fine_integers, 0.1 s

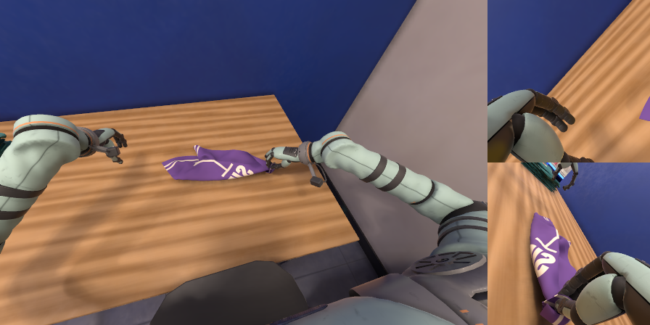R 433 -212 885, 17 19 -97, 64 73 26, 0, tips 13 37 102, 16 47 104, 3 47 104. L 548 229 942, 10 -1 -100, -99 4 -10, 45, tips 12 -11 105, 18 -68 105, 3 -69 105. Base. Head -15 45. Camera 147 -21 1340, 57 -18 -80, -26 -97 4
43321,-21164,88531,10678,28316,3684,0,1261,3672,10216,1578,4717,10443,325,4660,10369,54849,22923,94186,-21268,22242,-1120,4519,1235,-1063,10451,1787,-6821,10531,314,-6863,10528,0,0,0,-2621,7855

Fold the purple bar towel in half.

43320,-21146,88522,10674,28321,3690,0,1513,5300,9415,1645,3407,9878,369,4144,10113,55613,19702,92625,-22991,20899,-722,4556,1245,-1034,10452,1785,-6840,10532,314,-6828,10529,0,6,3,-2601,7853
